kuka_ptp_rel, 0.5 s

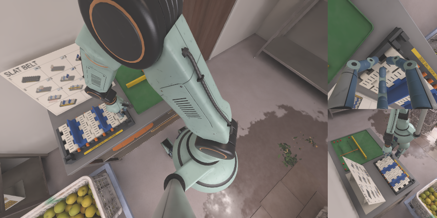R joints -34 27 113 -8 34 -65, 355 257 872, -1 1 -100, -25 97 1, 21, tips 0 -19 147, 16 10 146, -16 10 146. Torso joints 258. Base. Head -34 68. Camera 21 178 1481, 32 -21 -92, -55 -83 0

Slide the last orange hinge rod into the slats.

PTP_REL {A1 15.07, A2 2.58, A3 -7.41, A4 3.91, A5 3.59, A6 -8.69}
GRIP(21.9)
